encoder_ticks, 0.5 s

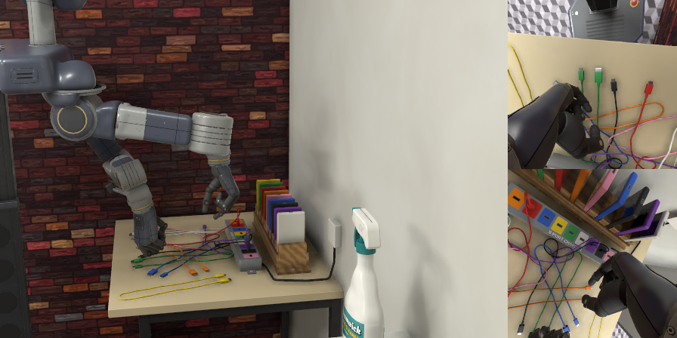R joints 21 82 -99 87 77 -87 85, 432 -60 143, -54 9 -84, 78 -31 -54, 9, tips 15 30 125, 15 64 126, 7 43 74, -10 40 66, -22 39 60. L joints 3 33 -90 100 16 -103 -56, 303 -7 55, 70 40 -59, 46 39 80, 13, tips 17 -27 106, 17 -67 108, 7 -43 74, -10 -40 67, -21 -39 60. Torso joints 644. Base. Camera -72 -1752 739, 34 91 -26, 94 -35 -1
2292,2978,926,3039,2928,1064,3019,9,15,30,125,15,64,126,7,43,74,-10,40,66,-22,39,60,2078,2421,1021,3183,2233,874,1412,13,17,-27,106,17,-67,108,7,-43,74,-10,-40,67,-21,-39,60,644,0,0,2048

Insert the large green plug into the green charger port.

2292,2978,926,3039,2928,1064,3019,9,15,29,125,15,64,126,6,43,74,-10,40,66,-22,39,60,1997,2492,1035,3138,2436,812,1133,13,17,-27,106,17,-67,108,7,-44,73,-11,-40,66,-21,-40,60,644,0,0,2048
